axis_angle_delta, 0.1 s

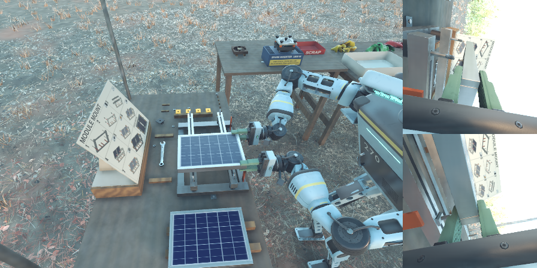R 636 -246 951, 100 0 -1, 1 -1 100, 25. L 635 -59 953, 100 0 -1, 1 -1 100, 25. Base. Camera 841 470 1643, -5 -73 -69, -100 8 0

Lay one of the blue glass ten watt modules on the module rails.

right position: -0.1 -0.1 -0.1; rotation: -0.41 -0.85 -0.32 1.3; gripper: 0.0
left position: -0.2 -0.1 -0.1; rotation: -0.41 -0.86 -0.30 1.5; gripper: 0.0
base: 0.0 0.0 0.0
